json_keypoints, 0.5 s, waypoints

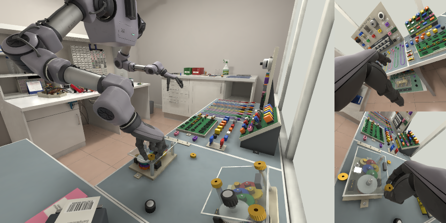R 348 -453 91, 0 0 -100, 76 65 0, 18, tips 15 30 124, 22 62 125, 5 63 125, -12 43 56, -28 40 51. L 289 320 189, 24 0 -97, -97 0 -24, 96, tips 15 12 123, 26 -105 124, 5 -106 125, -16 -106 122, -40 -102 103. Base. Camera 503 -867 391, -22 92 -31, 97 22 -1
{"right": {"points": [347.6, -453.2, 211.0, 333.6, -465.6, 91.0, 362.2, -441.2, 91.0], "thumb": [15.2, 30.0, 123.8], "index": [21.8, 62.4, 125.0], "middle": [5.0, 62.9, 125.0], "ring": [-11.8, 42.7, 55.7], "little": [-27.7, 40.1, 51.0]}, "left": {"points": [260.6, 320.0, 305.9, 233.2, 320.4, 175.5, 345.8, 319.9, 203.4], "thumb": [15.0, 12.0, 123.1], "index": [25.9, -105.4, 124.4], "middle": [5.0, -106.2, 125.3], "ring": [-16.1, -106.3, 121.7], "little": [-39.7, -102.0, 103.2]}, "base": [0.0, 0.0, 0.000]}

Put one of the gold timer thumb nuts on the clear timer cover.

{"right": {"points": [347.9, -453.7, 206.1, 339.5, -461.4, 86.1, 356.9, -446.5, 86.1], "thumb": [17.1, 47.7, 118.0], "index": [20.8, 54.1, 122.3], "middle": [5.0, 53.7, 121.2], "ring": [-11.6, 42.1, 56.2], "little": [-27.5, 39.9, 51.3]}, "left": {"points": [260.7, 319.8, 305.9, 233.2, 320.2, 175.5, 345.8, 319.7, 203.4]}, "base": [0.1, 0.0, 0.000]}
